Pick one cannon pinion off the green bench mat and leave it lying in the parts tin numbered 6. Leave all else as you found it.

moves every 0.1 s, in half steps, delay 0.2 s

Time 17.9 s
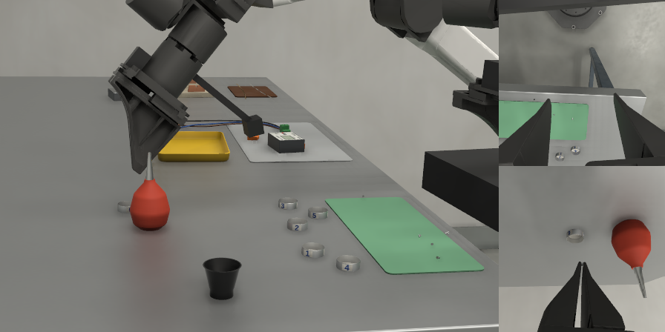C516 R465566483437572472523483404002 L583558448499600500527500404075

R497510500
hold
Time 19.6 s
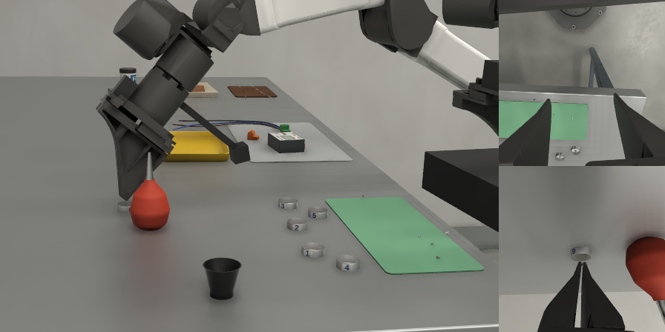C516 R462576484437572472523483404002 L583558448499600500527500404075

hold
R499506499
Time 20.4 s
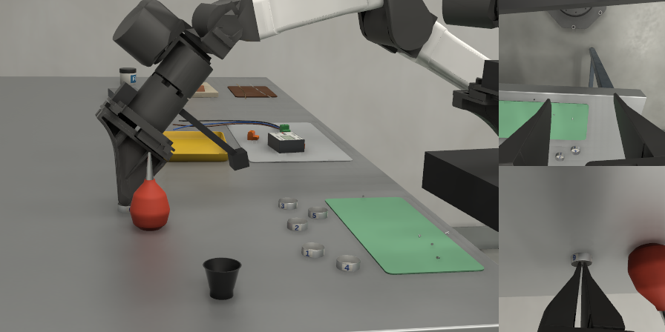C516 R461577484437573472523483404005 L583558448499600500527500404075

R509482503
R514468506
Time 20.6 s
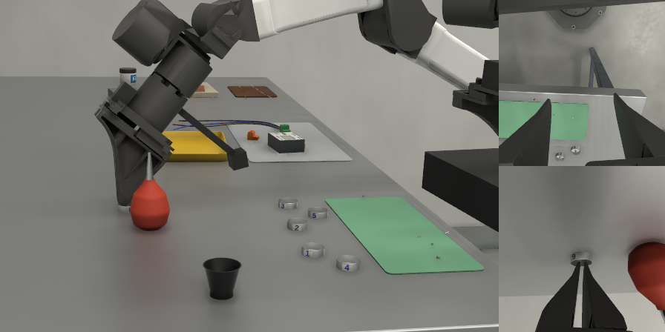C516 R461576484437572472523483404005 L583558448499600500527500404075

R523450508500498500520
R533436512
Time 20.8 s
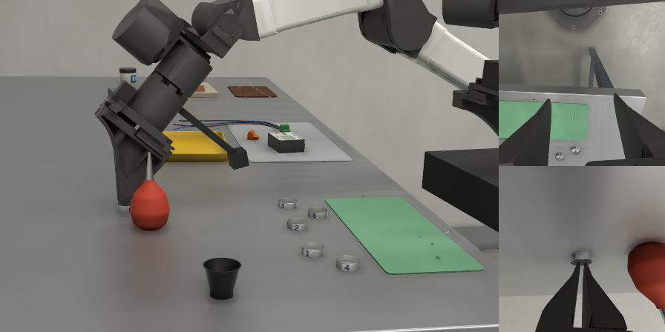C516 R462574484437573472523483404005 L583558448499600500527500404075

R540438514500500500533
R537446511
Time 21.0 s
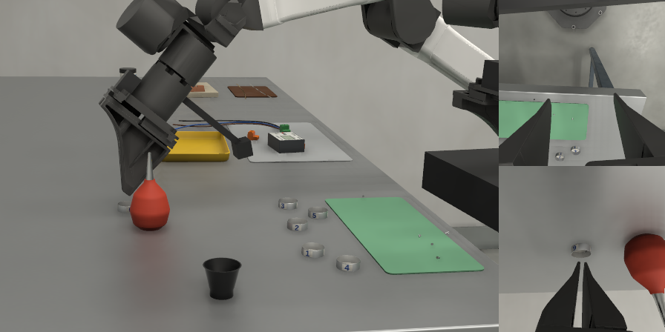C516 R465568485437573472523483404025 L583558448499600500527500404075

R527464510
R514480506
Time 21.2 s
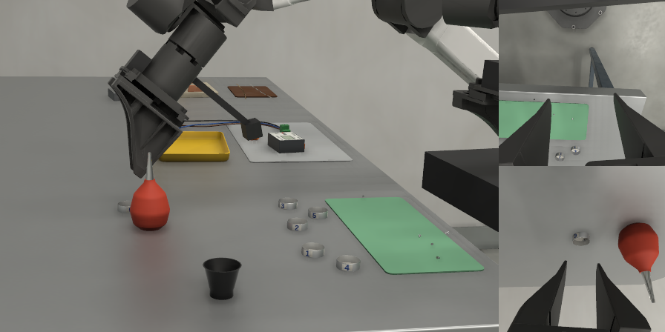C516 R468564486437573472523483404039 L583558448499600500527500404075

R507492501
hold
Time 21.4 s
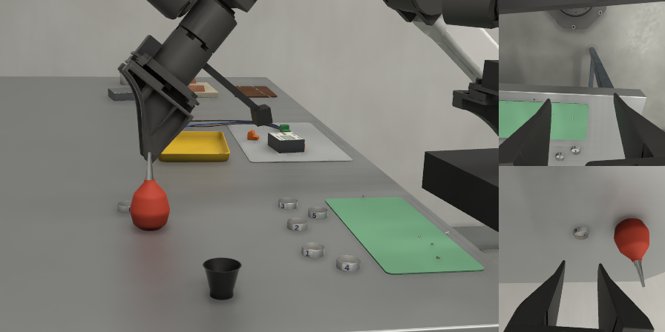C516 R470561487437572472523483404039 L583558448499600500527500404075

hold
hold
